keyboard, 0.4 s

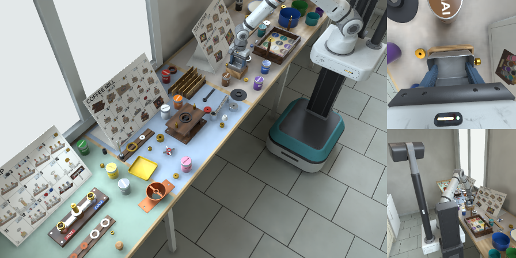R 256 1348 1544, -1 100 -1, -82 0 58, 63. Base. Camera 1410, 0 78 62, 100 0 0

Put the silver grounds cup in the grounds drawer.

> f7 z8
